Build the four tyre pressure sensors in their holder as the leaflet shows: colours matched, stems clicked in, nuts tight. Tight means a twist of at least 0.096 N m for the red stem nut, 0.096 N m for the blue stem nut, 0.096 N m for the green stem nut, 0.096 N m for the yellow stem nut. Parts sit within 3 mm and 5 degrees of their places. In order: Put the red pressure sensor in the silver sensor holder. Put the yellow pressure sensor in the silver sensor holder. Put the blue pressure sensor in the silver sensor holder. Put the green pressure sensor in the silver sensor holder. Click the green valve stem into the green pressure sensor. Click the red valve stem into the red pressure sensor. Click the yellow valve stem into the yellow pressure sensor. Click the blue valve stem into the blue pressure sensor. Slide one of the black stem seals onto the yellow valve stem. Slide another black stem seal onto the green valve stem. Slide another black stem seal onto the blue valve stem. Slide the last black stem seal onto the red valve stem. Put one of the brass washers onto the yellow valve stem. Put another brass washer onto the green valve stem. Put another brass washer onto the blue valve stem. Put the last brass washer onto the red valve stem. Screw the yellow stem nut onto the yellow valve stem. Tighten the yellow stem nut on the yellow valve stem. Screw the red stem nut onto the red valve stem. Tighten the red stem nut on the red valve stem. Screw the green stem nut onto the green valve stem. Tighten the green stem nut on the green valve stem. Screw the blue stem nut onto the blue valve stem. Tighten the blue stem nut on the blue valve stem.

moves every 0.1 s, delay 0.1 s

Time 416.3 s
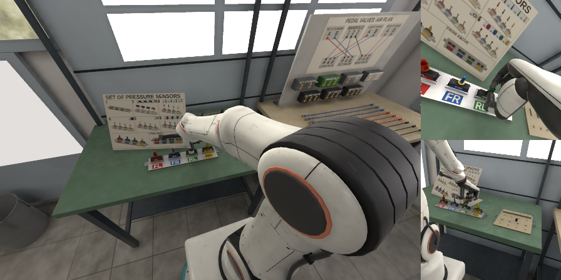C544 R478640385499600500502500600000t523552653i526581656m509564589r486560580l469559572e530527274

R501505498499529499500
R501505498499536499500
R500505498499535499500
R500505498499527499500
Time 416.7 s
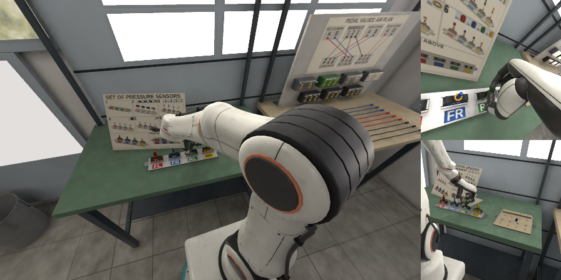C544 R478639385499600501548500588000t523552653i526581656m509564589r486560580l469559572e524527281

R500505498498521499500
R500505498498519499500
R500505498498519499500
R500505498499519499500
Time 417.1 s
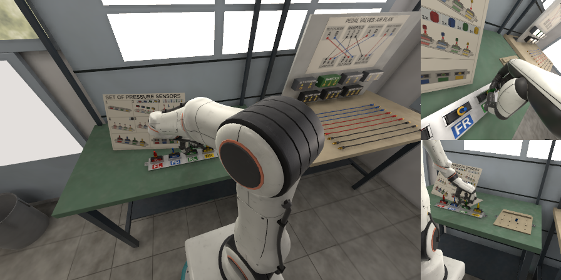C544 R478639385499600501572500570000t523552653i526581656m509564589r486560580l469559572e518529288

R500505498499519499500
R501505498498519500500
R501505498498519500500
R500505498499519500500
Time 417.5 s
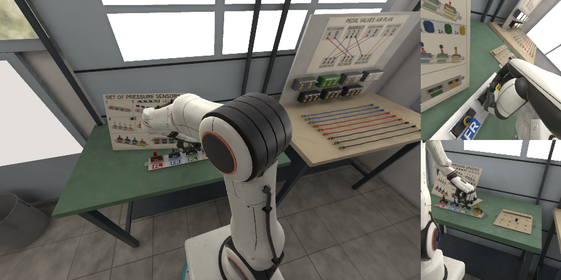C544 R478639384500600501588500547000t523552653i526581656m509564589r486560580l469559572e513531294

R500505498499519500500t505515494r499501499
R500505498498519500500
R500505498498519500500
R500505499499520500500
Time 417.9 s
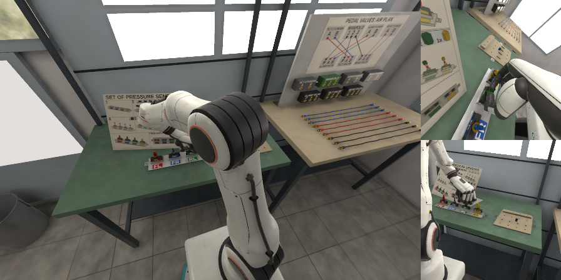C544 R478639384500600501598500520000t524552653i526581656m509564589r485561579l469559572e508534300

R500505499499520500500
R501505499499519500500
R501505499499519500500
R500505498499519500500
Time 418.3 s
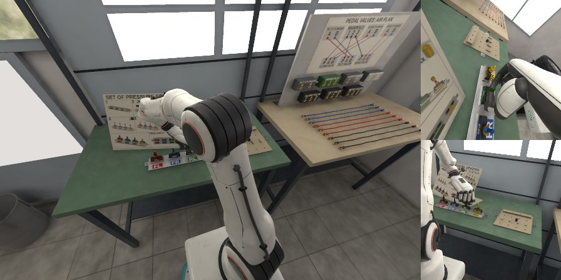C544 R478639384500600501600500491000t524552653i526581656m509564589r485561579l469559572e504537306

R500505499499519500500
R501505499499519500500
R501505499499514501500
R501505499499507501500
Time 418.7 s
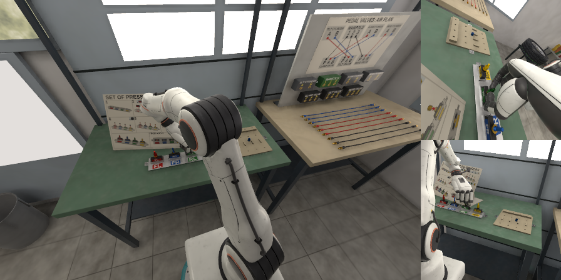C544 R477639384500600501594500466000t524552653i526581656m509564589r485561579l469559572e502541312

hold
hold
R501505499499500500500
hold
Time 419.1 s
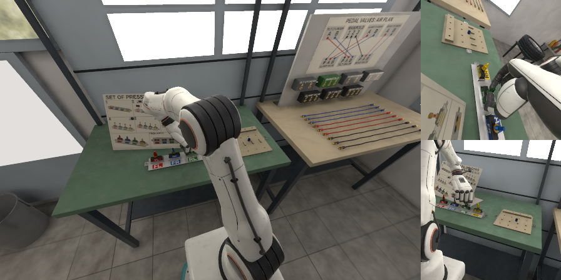C544 R477639384500600501594500465000t524552653i526581656m509564589r485561579l469559572e502541312

hold
R501502499
R501499499t503511496i502489495
R502498499t501504498i501496498
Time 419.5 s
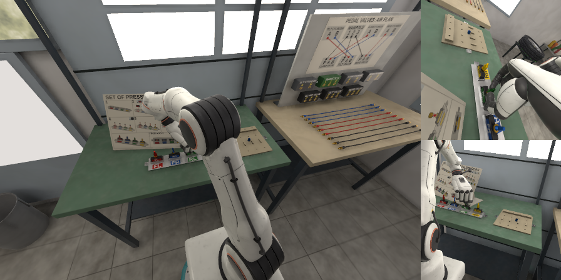C544 R477639384500600500594500465000t525552654i526581656m509564589r485561579l469559572e502541312

R502498499t500499500i500501500
R501498499t500498500
R501498499t500498500i499502500
Rt500498499i499502499
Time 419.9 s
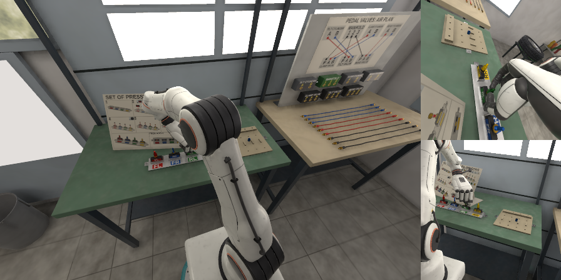C544 R477639383500600500594500465003t524549654i526583656m509564589r485561579l469559572e502541312

Rt500497500i499504500
Rt500497500i500503500
Rt500498500m500499502r500499501l500499501
Rt500499500i500501500m500499507r500498506l501498505
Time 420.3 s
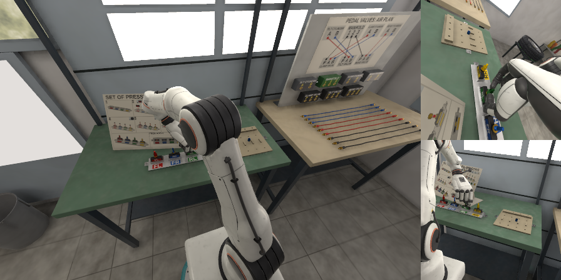C544 R477639383500600500594500465008t524546654i525587656m509564589r485560579l469559572e502541312

Rt500499501m500497511r501498505l500498504
Ri499501500m500498511r501498509l501498508
Rm499500508l500499505
Ri500501500m499500503r500499506l501500504
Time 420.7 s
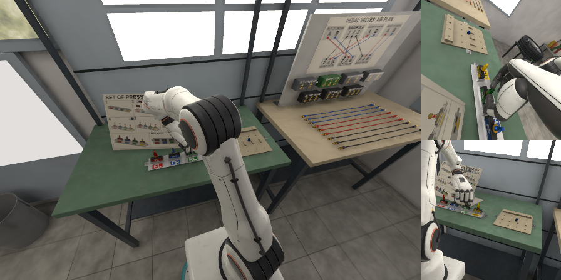C544 R477639383500600500594500465008t524545654i525588656m509561602r486557589l469556580e502541312

Rm500500503l501500502
Rm500500503r499500503l501500502
Rr499500503l500500502
Rl500499502
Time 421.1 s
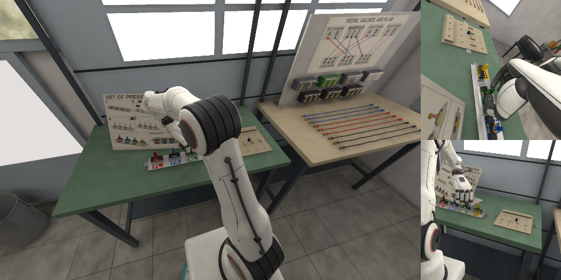C544 R477639383500600500594500465009t524545655i525589656m509561605r486557593l469556583e502541312

Rr500500501
Rl501499501
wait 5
R501489499
R502478500
